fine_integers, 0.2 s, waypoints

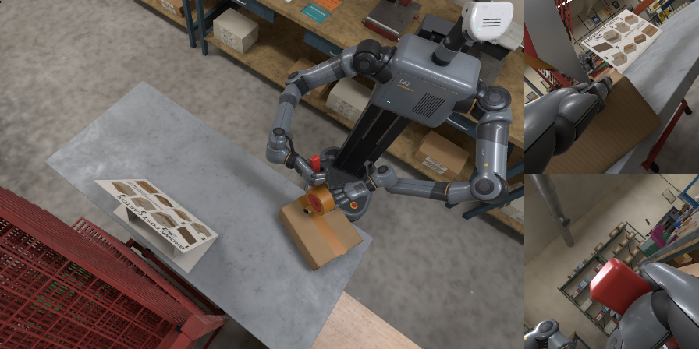R 489 -169 351, -46 89 4, 88 44 18, 25, tips 17 -8 123, 24 34 75, 6 34 75, -12 31 73. L 440 -76 55, 30 -25 -92, -70 60 -39, 28, tips 58 -103 74, 33 -142 97, 6 -153 101, -22 -144 97. Base. Camera 1035 -256 1299, -40 -12 -91, -42 90 7
48900,-16881,35140,-7160,-14524,-10023,2542,1682,-819,12304,2364,3380,7502,560,3366,7547,-1213,3102,7346,43956,-7620,5452,-12205,26571,-5342,2836,5787,-10285,7418,3328,-14244,9683,560,-15298,10123,-2183,-14384,9746,0,0,0

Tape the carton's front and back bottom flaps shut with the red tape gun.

48202,-18095,34928,-7236,-14448,-9920,2443,1736,-728,12292,2355,3474,7251,560,3425,7171,-1217,3077,6744,43793,-7476,4694,-12272,26840,-4865,1330,5860,-10276,7352,3244,-13758,10209,560,-14697,10763,-2179,-14056,10089,0,0,0
